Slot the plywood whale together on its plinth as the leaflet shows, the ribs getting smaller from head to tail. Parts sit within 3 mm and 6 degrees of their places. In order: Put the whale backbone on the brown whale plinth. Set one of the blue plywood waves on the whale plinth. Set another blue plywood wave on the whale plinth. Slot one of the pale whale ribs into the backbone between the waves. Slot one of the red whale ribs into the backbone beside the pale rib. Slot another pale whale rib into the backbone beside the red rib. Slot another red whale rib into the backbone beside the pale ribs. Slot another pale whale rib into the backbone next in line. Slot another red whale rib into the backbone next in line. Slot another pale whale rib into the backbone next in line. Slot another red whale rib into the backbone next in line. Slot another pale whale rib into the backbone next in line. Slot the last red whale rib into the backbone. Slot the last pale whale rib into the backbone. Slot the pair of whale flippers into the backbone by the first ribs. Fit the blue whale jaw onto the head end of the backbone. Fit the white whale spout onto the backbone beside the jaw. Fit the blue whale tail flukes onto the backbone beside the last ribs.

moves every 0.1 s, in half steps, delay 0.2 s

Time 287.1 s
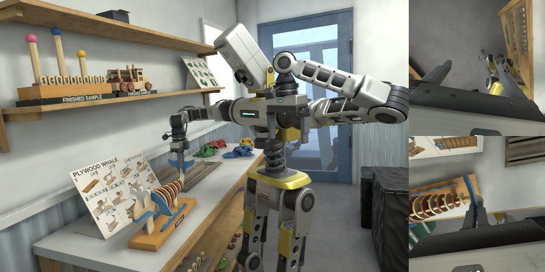C510 R464591564500600500533500594005e470537636 L557543445500600500448500585110e619521427

R500504500500500500519
R498500499
R498490499
R501472498
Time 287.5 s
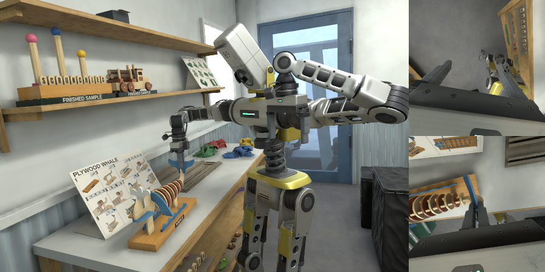C510 R464592564500600500533500594022e470537636 L557543445500600500448500585110e619521427

R502454501e498482499
R500438500e496478499
R500422500e494478494
R501414498e491480489
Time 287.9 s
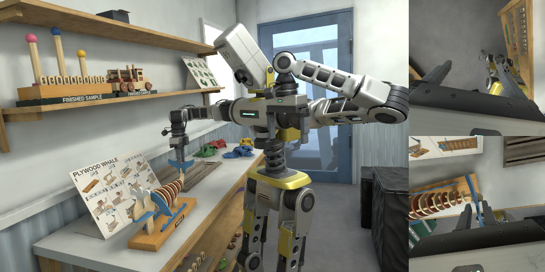C510 R464584564499600500533500594024e470535636 L557543445500600500448500585110e619521427

R500420500e492480487
R500432500e492480487
R500450500
R500466500
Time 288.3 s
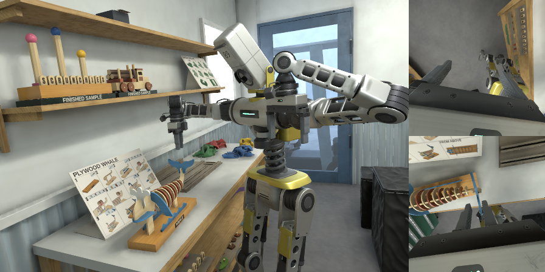C510 R464567564499600500533501594024e469530634 L557543445500600500448500585110e619521427

R500482500
hold
hold
hold
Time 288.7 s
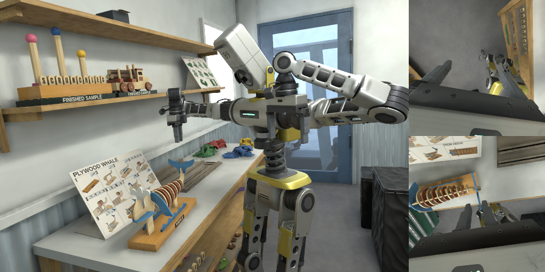C510 R464560564499600500533500594024e468528632 L557543445500600500448500585110e619521427

hold
hold
hold
hold
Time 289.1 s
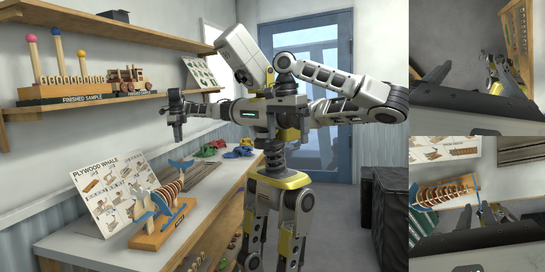C510 R464560564500600500533500594024e468528632 L557543445500600500448500585110e619521427

hold
hold
hold
hold
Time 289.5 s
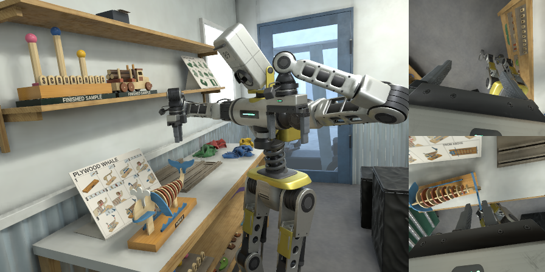C510 R464560564500600500533500594024e468528632 L557543445500600500448500585110e619521427

hold
hold
hold
hold
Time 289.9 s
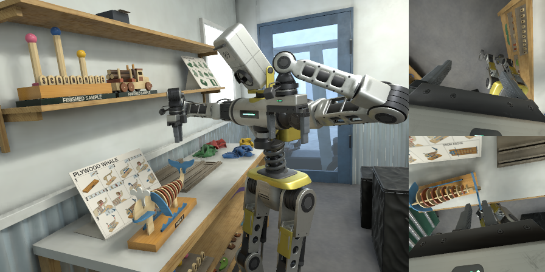C510 R464560564500600500533500594024e468528632 L557543445500600500448500585110e619521427

done
